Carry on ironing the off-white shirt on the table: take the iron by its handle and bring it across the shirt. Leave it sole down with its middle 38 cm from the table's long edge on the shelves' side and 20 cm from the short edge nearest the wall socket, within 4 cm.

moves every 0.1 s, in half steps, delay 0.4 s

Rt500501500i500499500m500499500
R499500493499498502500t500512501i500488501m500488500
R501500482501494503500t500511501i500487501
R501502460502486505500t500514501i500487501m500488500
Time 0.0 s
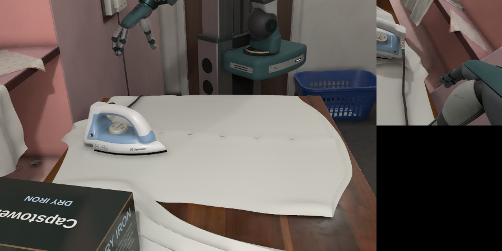C526 R456585564501600499412500453096t515488623i521606624m504606625e551499620

R501502435501478510500t500505500i500499500m500499500
R503502415501474514500t500513501i500493501m500496500
R506502405500472516500t500505500i500497500m500495500
R509502400500472516500t500503500m500495500
R508502397501472514500i500499499m500495500
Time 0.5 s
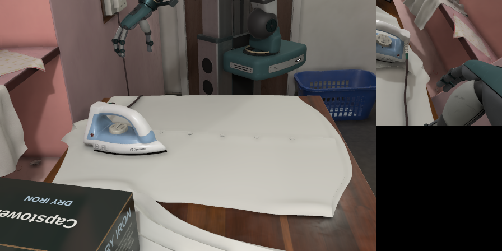C526 R455585558498600500415498447076t515501624i521591626m504594625e550499619

R509502396500472516500t500510500i500495500m500496500
R509502396499472515500t501526497i500485499m500492499
R509504396498474517500t500507500i500495500m500497500
R507506395497474519500t500490500i500504500m500501500
R505512398498474520500
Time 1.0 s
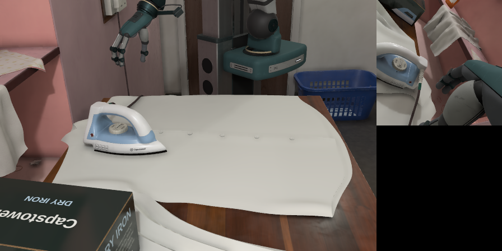C526 R456586534485599499432489428065t515507625i521587626m504588625e544502611

R503518403497476521500i500506500m500503500
R498526419497478521500
R495530438497482521500
R493528462499488518500
R494522481498492512500
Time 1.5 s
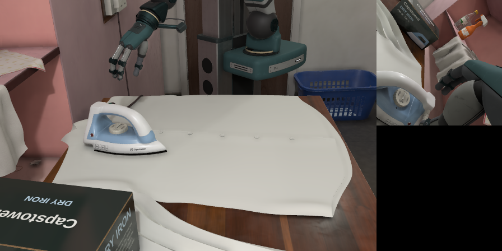C526 R456588508470595493453479414061t515509625i521585626m504586625e538507599

R497512494498496508500
R499506497
hold
R500500500
Rt500501500m500499500
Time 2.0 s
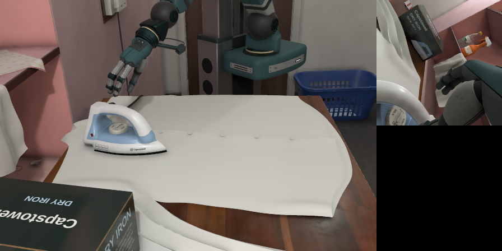C526 R454594496457590488467472410065t515507625i521587626m504587625e533513590

R496508500t500510500i500490500m500489500
R489522499500502500500i500494500m500496500
R483538498t500504500i500496500m500496500
R477552496500502500500t500503500i500496500m500496500
R478548495500502500500t500507499i500493499m500496499
R482538495500502500500t501524495i499483497m500492498
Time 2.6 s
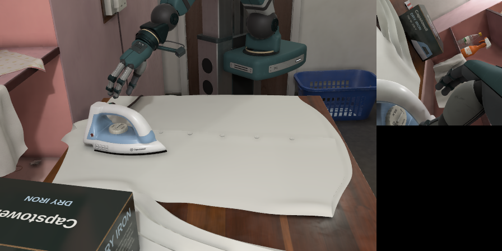C526 R454595496457589487468472410056t515511625i521582626m504582625e533513590

R491520500t500507499i500495499m500497500
Rt500495501i500504501m500500501
Rt499488502i501508502
Rt500495501i500502501m500500501
R500500500t500504500i500495500m500495500
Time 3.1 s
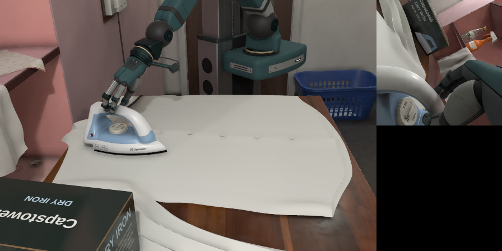C526 R449606495457589488466472410030t516527623i521569624m504575624e528519585

hold
Rt500506500i500494500m500494500
Rt500505500i500494500m500495500
Rt500504500i500494500m500495500
R500500500t500504500i500499500m500494500
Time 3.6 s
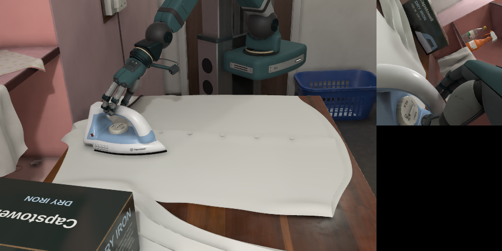C526 R448606495456589488466472410040t515519625i521574626m504575626e527519585

Rt500501499i500498499m500499499
Rt501517495i500488496m500495498
Rt503531488i499478492m500490495
Rt504539482i499473489m500486494
Rt504537483
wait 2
